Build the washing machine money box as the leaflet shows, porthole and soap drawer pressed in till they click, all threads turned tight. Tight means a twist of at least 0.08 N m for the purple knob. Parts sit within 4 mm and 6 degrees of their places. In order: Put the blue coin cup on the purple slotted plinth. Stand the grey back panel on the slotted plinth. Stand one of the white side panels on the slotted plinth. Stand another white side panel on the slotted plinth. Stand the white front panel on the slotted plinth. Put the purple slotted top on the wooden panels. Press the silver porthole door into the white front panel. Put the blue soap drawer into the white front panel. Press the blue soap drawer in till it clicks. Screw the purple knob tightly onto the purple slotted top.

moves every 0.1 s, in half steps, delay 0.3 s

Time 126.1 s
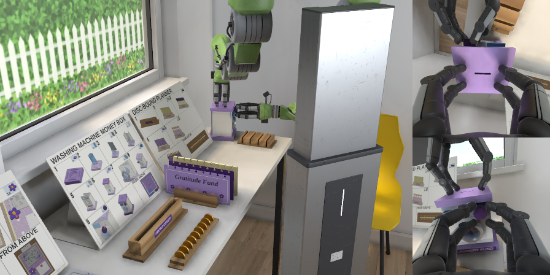C522 R534672759401500517517490598014t519485647i518515646m482515646r482484647e612630687 L515661756500600501483501401055t519537647i518466647m482464647r482533646e524604679

R498500501617500479500
R498500501615500480500 Lm500499501
R498500501615500480500 Lr500512502
R498502499615500478500 Lt500499500
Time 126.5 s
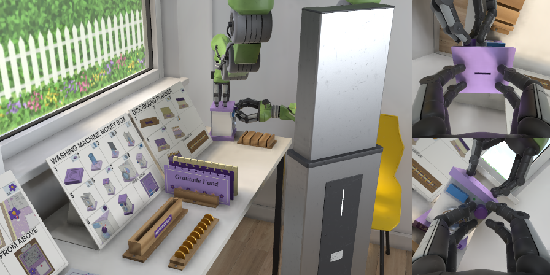C522 R534673759401500517511426567014t519485647i518515646m482515646r482485647e612630687 L515661756500600501483501401055t519535647i518464646m482464647r482535646e524603679

R498502499615500478500 Li500495501m500498500
R498502499615498478500 Lt499500500r500510502
R498500501615498478500 Lt499501500i500496501r500509502
R498500501611500479500t500498500
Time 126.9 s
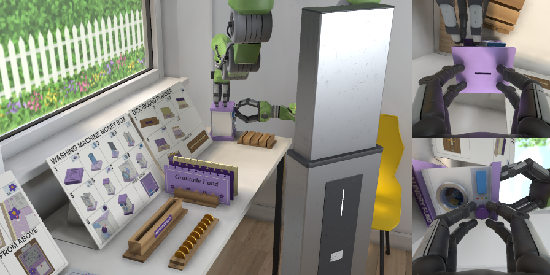C522 R534673759401500517497402481014t519485647i518515646m482515646r482485647e612631686 L515661756499600501483501401055t519533647i518463647m482465647r482538646e524603679

R496502501597500483500t500499500 Lt500502500i500497501r500508502
R492502500575500487500
R493500502544500492500 Lt500503500
Lm500498501r500507503
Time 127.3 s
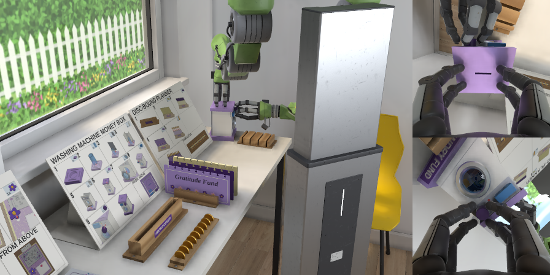C522 R534673760401501517485446417015t519484647i518515646m482515646r482485647e612631687 L515661756499600501483501401055t518534646i518463646m482464646r482538646e524603679

Lt500502501
Rm500502501 Li500498502r500506503
Li500498501
Lm500498500r500506502
